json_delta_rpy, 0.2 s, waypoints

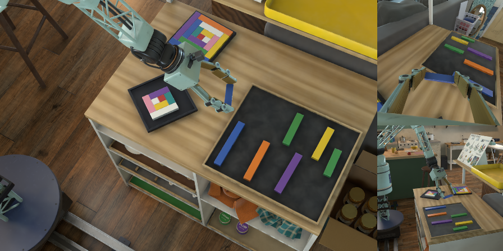R 653 -772 876, 27 -63 -73, -92 -39 0, 98. Base. Camera -67 -1173 2293, 35 29 -89, 51 -86 -8

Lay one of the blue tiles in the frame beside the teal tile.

{"arm": {"position": {"x": -10.8, "y": 32.7, "z": -1.0}, "rotation": {"roll": 0.7, "pitch": 0.0, "yaw": 6.0}, "grip": 0.53}, "base": {"forward": 0.0, "left": -0.2, "turn_left": 0.0}}
